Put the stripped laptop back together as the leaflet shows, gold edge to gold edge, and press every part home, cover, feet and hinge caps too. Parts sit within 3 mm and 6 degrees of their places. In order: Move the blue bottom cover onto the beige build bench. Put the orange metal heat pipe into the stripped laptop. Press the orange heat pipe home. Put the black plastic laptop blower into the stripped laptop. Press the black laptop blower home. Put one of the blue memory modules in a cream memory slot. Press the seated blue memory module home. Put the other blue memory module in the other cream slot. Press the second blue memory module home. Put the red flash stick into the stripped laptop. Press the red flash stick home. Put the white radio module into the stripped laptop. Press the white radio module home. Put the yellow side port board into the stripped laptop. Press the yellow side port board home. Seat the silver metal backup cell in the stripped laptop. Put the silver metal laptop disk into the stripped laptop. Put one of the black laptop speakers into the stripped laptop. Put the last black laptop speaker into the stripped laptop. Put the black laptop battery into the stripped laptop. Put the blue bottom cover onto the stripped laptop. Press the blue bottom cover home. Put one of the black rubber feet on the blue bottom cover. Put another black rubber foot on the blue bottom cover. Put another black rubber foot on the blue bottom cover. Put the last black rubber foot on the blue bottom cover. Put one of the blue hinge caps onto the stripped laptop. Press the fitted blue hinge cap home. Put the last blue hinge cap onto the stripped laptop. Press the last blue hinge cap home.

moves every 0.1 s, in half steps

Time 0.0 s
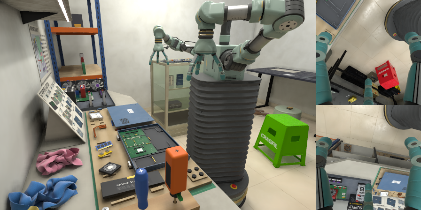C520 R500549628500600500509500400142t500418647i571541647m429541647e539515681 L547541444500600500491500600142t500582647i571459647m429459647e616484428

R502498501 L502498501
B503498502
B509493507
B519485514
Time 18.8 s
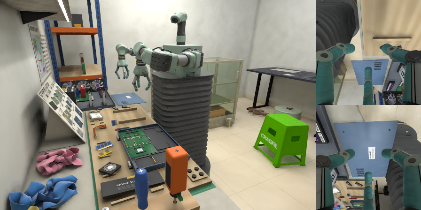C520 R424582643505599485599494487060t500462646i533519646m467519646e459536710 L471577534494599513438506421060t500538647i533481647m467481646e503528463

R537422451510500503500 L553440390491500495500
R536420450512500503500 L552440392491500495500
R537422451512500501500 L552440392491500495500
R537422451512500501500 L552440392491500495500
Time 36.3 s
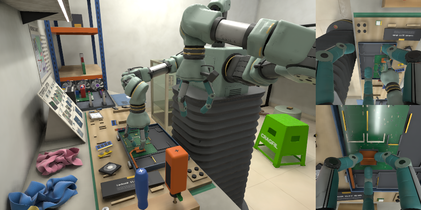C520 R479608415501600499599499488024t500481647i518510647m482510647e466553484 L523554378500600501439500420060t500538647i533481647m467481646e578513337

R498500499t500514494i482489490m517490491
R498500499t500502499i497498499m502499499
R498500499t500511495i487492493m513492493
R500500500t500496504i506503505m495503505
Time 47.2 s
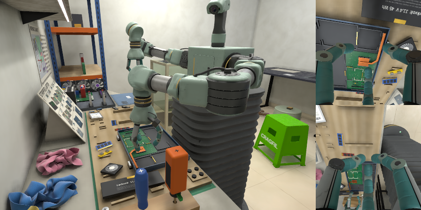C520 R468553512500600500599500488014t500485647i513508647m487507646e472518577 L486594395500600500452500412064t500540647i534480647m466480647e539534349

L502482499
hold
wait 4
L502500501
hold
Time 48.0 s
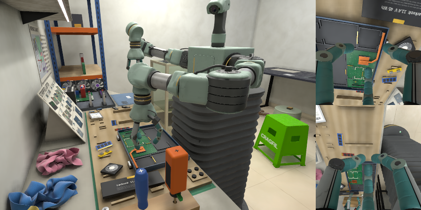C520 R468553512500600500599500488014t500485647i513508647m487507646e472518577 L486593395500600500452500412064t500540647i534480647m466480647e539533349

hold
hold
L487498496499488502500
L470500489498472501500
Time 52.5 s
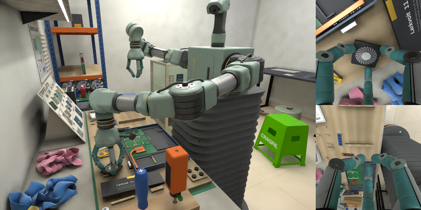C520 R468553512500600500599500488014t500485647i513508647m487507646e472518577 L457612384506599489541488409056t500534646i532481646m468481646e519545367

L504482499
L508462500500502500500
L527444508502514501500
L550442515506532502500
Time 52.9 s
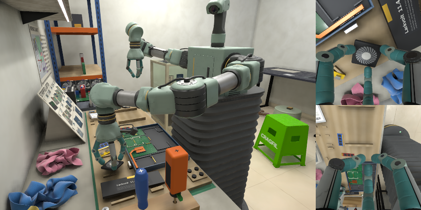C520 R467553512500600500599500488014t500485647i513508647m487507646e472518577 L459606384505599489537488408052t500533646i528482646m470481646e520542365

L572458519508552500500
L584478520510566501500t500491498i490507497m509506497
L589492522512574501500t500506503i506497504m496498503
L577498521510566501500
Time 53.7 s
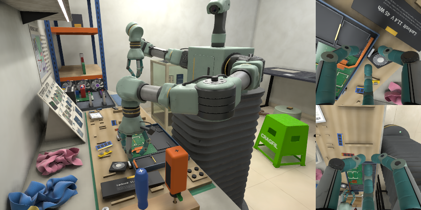C520 R468553512500600500599500488014t500485647i513508647m487507646e472518577 L476603389500600495487495401043t500530647i525485647m475485646e534539352

hold
L502476499502500501500t500505500i505497500m495497500
L504454499506500502500t500510500i509495500m491495500
L502440499508500502500
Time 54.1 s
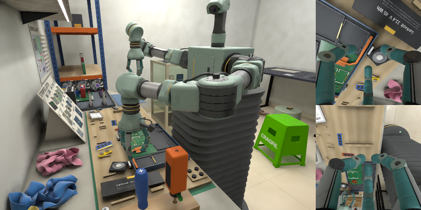C520 R468553512500600500599500488014t500485647i513508647m487507646e472518577 L476598389500600497487497401057t500537647i531482647m469482646e534537352

L504444499508500500500
L502460501
hold
L502492501
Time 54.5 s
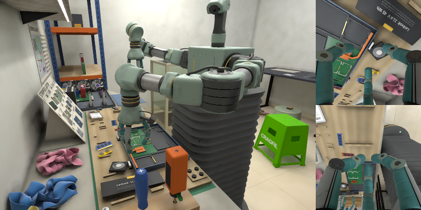C520 R468553512500600500599500488014t500485647i513508647m487507646e472518577 L476592389500600500487500401064t500540647i534480647m466480646e535533351

hold
hold
L496498499498514499500
L489500501496530499500
L480502503495550496500
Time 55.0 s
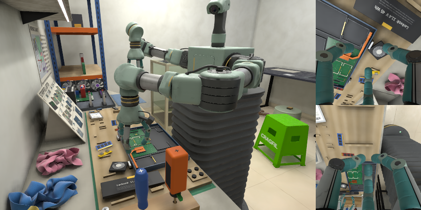C520 R468553512500600500599500488014t500485647i513508647m487507646e472518577 L476592389500600499483500402064t500540647i534480647m466480646e534533352

L477504501495564494500
L472504502493574494500
L470504502493578496500
L470504504493580496500
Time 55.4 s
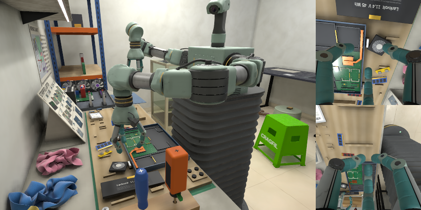C520 R468553512500600500599500488014t500485647i513508647m487507646e472518577 L470594390503600495443497418064t500540647i534480647m466480646e529529356

L470504502493580496500
L470504502493578496500
L472504502493574496500
L477502500495562496500
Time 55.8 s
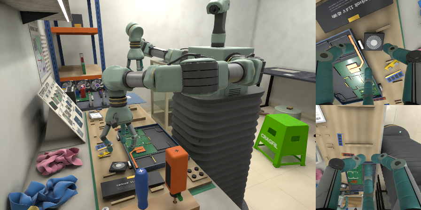C520 R468553512500600500599500488014t500485647i513508647m487507646e472518577 L466595390502600491415497448064t500540647i534480647m466480646e524526361

L485502502495546496500
L492500500498526499500
L498498499498512499500
hold
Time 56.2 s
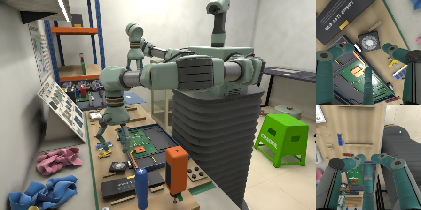C520 R468553512500600500599500488014t500485647i513508647m487507646e472518577 L462595390501599488404498472064t500540647i534480647m466480646e522525363

hold
hold
L502514499
L503534497498500501500
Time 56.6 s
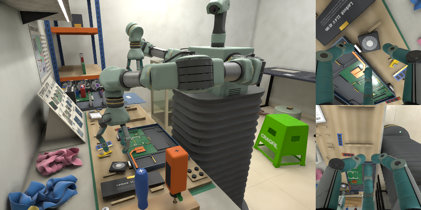C520 R468553512500600500599500488014t500485647i513508647m487507646e472518577 L462596390501599487404498473064t500540647i534480647m466480646e522525363

L504556495494500498500
L504568495494502498500
L504564495494502498500
L506556493
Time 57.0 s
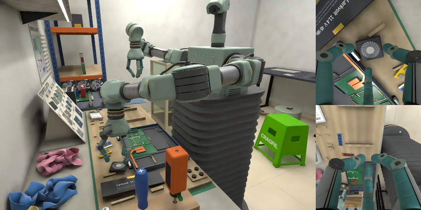C520 R468553512500600500599500488014t500485647i513508647m487507646e472518577 L462608389502599484404498473064t500540647i534480647m466480646e521531364

L504540495
L506528495
L503514497
hold
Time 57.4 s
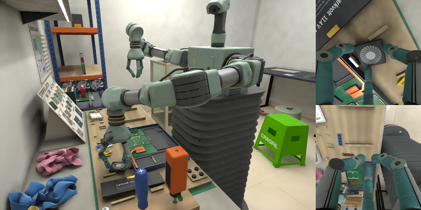C520 R468553512500600500599500488014t500485647i513508647m487507646e472518577 L463613388502599483404498474064t500540647i534480647m466480646e521535364

L502500499
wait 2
Li495503500m507504500
L502502499m508505500
Li495503500m499500500
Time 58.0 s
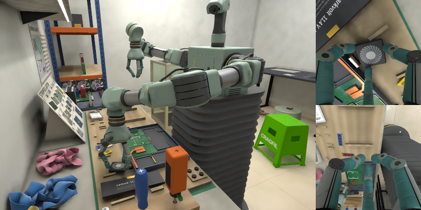C520 R468553512500600500599500488014t500485647i513508647m487507646e472518577 L463613388502599483404497474061t500541647i533482647m468482647e521535364

L502504499t500497499i496502499m502501499
Lt500493499i491504498m507504498
Li492504497m508504498
Lt500494499
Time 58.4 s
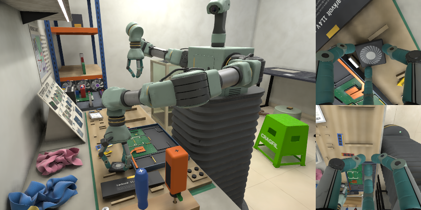C520 R468553512500600500599500488014t500485647i513508647m487507646e472518577 L463613388502599483404497473059t500539646i533481647m468482646e521535364

L502504499500500500500i491505498
Lt500495498i490505497m508505498
Lt500494499i489506497m509505498
hold
Lt500494499i487507496m511506497
hold
Lt500493498i485508495m512507496
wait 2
L504482499
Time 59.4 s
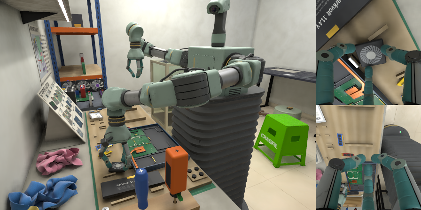C520 R468553512500600500599500488014t500485647i513508647m487507646e472518577 L463613388502599483404497473056t500536646i533482647m470483645e521536364

L508460500500502500500
L520444502502518499500
L536442504505538497500
L548458506507560496500
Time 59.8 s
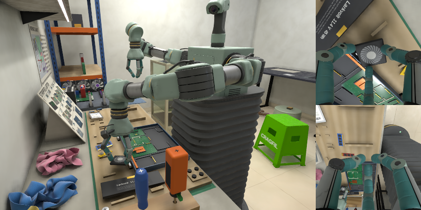C520 R467553512500600500599500488014t500485647i513508647m487507646e472518577 L465606389501599484402498482056t500536646i533482646m469484645e523530362

L554476508510574495500
L555490506510582493500
L555494506512584493500
L555496506512584493500
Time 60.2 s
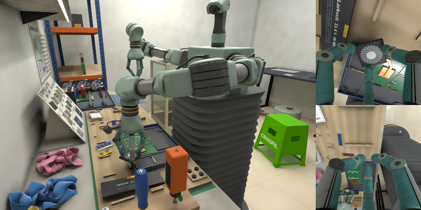C520 R468553512500600500599500488014t500485647i513508647m487507646e472518577 L474603390499600490404501528056t500536646i533482646m469484645e530527356

L554498508512584493500
L552502507512582493500
L550506506510576493500
L540520506507554496500
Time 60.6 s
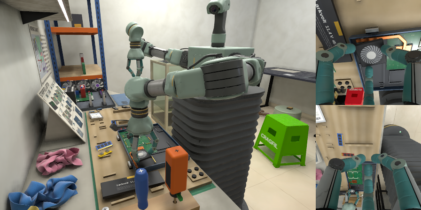C520 R468553512500600500599500488014t500485647i513508647m487507646e472518577 L484604391500600498432501573056t500536646i533482646m469484645e537526351

L530530505505530497500
L518526503
hold
hold
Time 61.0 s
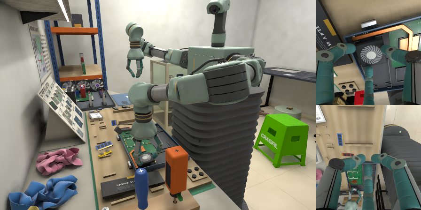C520 R468553511500600500599500488014t500485647i513508647m487507646e472518577 L486608392501600500438500579056t500536646i533482646m469484645e538528350

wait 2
L502500501499500502500
L502504499497502503500
L502508499
L504510499497502503500
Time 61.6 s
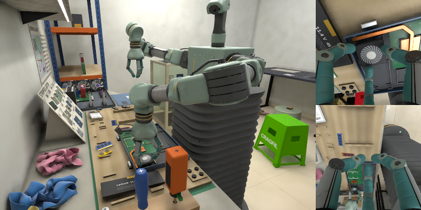C520 R468553512500600500599500488014t500485647i513508647m487507646e472518577 L486608392500600499439501579056t500536646i533482646m469484645e538528349

L504510501
hold
L502504501
L502504501
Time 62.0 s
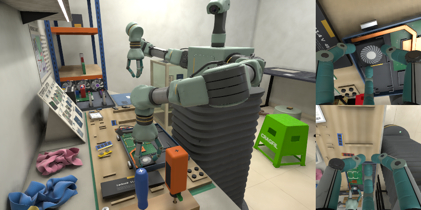C520 R468553512500600500599500488014t500485647i513508647m487507646e472518577 L486610392499600498439501579056t500536646i533482646m469484645e538529349

hold
L502502499
L502504499
hold
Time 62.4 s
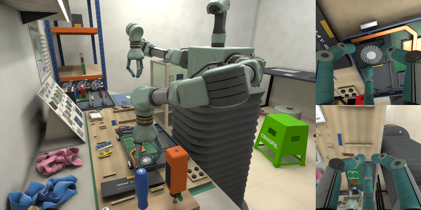C520 R468553512500600500599500488014t500485647i513508647m487507646e472518577 L486611392498600498439500579056t500536646i532482646m469484645e538530349

L502498501
hold
hold
hold
hold
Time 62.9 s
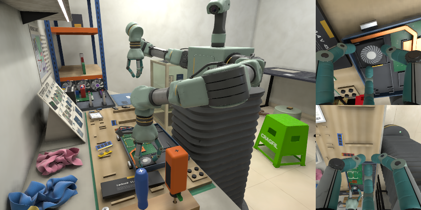C520 R468553512500600500599500488014t500485647i513508647m487507646e472518577 L486611392498600498439500579056t500536646i532482646m469484645e538530349

hold
Lt500492498i485508496m513505497
Lt500495499i489506497m509503498
Lt500502500i498501499m501498500
L502498499t500506501i504497500m495495501
Lt500507501i505496500m494494501
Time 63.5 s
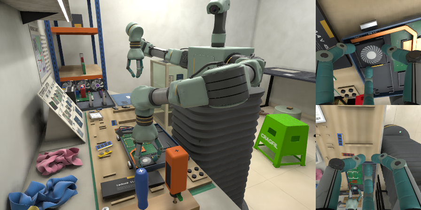C520 R468553512500600500599500488014t500485647i513508647m487507646e472518577 L486611392499600498439501579061t500539646i534481646m467482646e538530350

Lt500507501m493494501
Lt500505500m497498500
Lt500501500i503497501
Lt500499500i504497501
L502496499
L502492499
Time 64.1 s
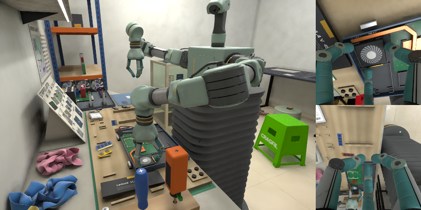C520 R468553512500600500599500488014t500485647i513508647m487507646e472518577 L486611392499600498439501579069t500543647i535480646m463478647e538530350

L502486499i504496501
L502480499
hold
Li500499500
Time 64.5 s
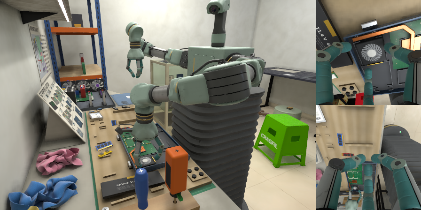C520 R468553512500600500599500488014t500485647i513508647m487507646e472518577 L486609392499600498439501579072t500543647i539477647m463478647e538528349

Li498501499
Li498502499
hold
Lt500496500i497503500m504502500
L501498502t500488500i490506500m510506500
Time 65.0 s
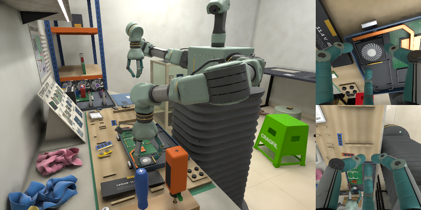C520 R468553512500600500599500488014t500485647i513508647m487507646e472518577 L486608392499600498439501579066t500541647i536479646m465479647e538528349

Lt500488500i490506500m510506500
L501498502502500501500t500488500i490506500m510506500
L501498502t500488500i490506500m511506500
L501498502502500499500t500493500i490506500m510506500
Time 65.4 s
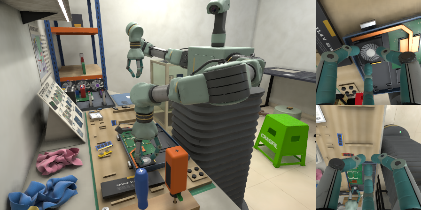C520 R468553512500600500599500488014t500485647i513508647m487507646e472518577 L486608392499600499439500579035t500524647i523487647m478487647e538528349

L503498505t500491497i489506496m511507496
Lt500497500i498501500m503502500
L503498505t500494498i493504497m507504497
Lt500486494i483510491m517510490
